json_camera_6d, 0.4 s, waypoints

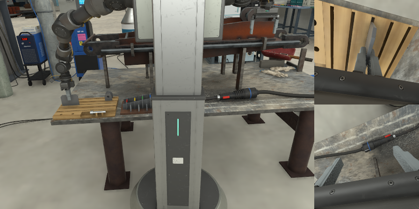R 576 -399 1317, 3 91 42, -100 0 8, 110. L -566 -42 1560, 3 91 42, -6 -42 91, 6. Base. Camera 678, -4 -91 -42
{"right": {"position": [0.576, -0.399, 1.317], "rotation": [-0.075, 0.423, -0.903, -0.997, -0.001, 0.083], "gripper": 0.110}, "left": {"position": [-0.566, -0.042, 1.560], "rotation": [-0.998, 0.053, -0.040, -0.058, -0.416, 0.907], "gripper": 0.006}, "base": [0.000, 0.000, 0.000]}

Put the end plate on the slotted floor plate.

{"right": {"position": [0.576, -0.399, 1.317], "rotation": [-0.075, 0.423, -0.903, -0.997, -0.001, 0.083], "gripper": 0.110}, "left": {"position": [-0.561, -0.096, 1.535], "rotation": [-0.998, 0.055, -0.039, -0.059, -0.422, 0.905], "gripper": 0.000}, "base": [0.000, 0.000, 0.001]}
